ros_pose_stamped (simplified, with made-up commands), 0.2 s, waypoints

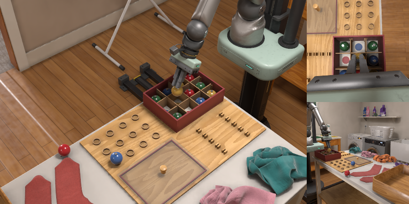R 517 60 142, 44 3 -90, 7 -100 0, 8. Base. Camera 1362 920 1275, -45 -53 -72, -76 65 -1
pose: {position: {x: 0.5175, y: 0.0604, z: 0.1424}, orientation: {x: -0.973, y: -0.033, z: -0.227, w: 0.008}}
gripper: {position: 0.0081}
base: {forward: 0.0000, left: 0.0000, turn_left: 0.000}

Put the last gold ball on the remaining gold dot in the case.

pose: {position: {x: 0.5112, y: 0.0610, z: 0.1324}, orientation: {x: -0.974, y: -0.034, z: -0.222, w: 0.009}}
gripper: {position: 0.0000}
base: {forward: -0.0001, left: 0.0007, turn_left: 0.000}
